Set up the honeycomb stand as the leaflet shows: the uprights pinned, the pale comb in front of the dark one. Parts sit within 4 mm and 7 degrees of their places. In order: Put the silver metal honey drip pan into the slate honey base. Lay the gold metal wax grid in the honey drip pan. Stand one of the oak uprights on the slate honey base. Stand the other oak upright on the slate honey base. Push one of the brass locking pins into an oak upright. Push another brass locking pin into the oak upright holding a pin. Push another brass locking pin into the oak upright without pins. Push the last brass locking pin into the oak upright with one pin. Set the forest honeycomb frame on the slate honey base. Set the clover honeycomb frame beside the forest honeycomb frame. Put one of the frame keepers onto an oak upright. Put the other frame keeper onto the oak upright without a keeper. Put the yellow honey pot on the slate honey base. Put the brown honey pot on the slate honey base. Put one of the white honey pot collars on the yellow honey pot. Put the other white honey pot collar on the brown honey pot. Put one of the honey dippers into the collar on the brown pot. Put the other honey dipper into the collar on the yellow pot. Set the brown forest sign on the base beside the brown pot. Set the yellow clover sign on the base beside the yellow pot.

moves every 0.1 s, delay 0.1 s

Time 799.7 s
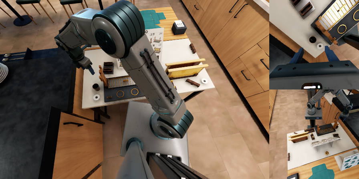C566 R421644348501600500586499449069e489543308 E508566

R485551495
R494552496
R500550496
R503543497
R504535498
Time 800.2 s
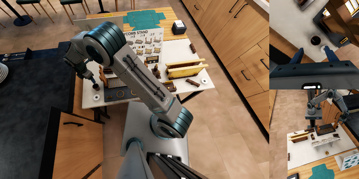C566 R415670345500600500586499449069e477556312 E508566

R503524499
R502515499
hold
R501502500
hold
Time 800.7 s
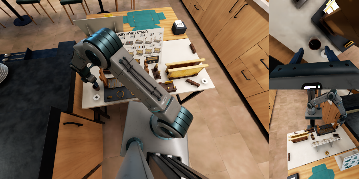C566 R416679345500600500586500449069e474562314 E508566

R500500500
R500501500
R500507499
R501514499
R502519499501500500500
R502520499
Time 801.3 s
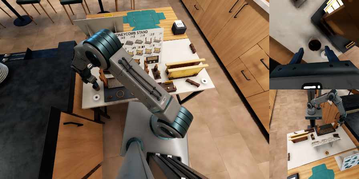C566 R416683344500600500586500449069e473564314 E508566

R501519499
R501518500
R500516500
R500515500
R500511500
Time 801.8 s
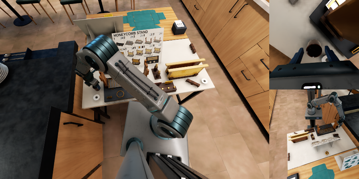C566 R417692344500600500586500449069e470569315 E508566

R501507500
R500503500
R500501500
hold
R501500500500500500473
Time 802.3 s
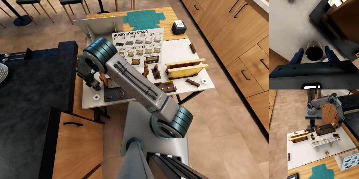C566 R417696344500600501586500449069e468572316 E508566

hold
hold
hold
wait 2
R496499502
R492499504
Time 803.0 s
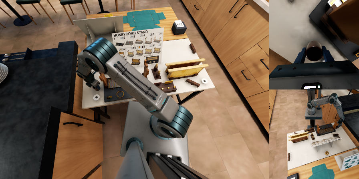C566 R417696344500600501586500449050e469572316 E508566

R488500506
R487500507
R487500508
R488499508
R491500506
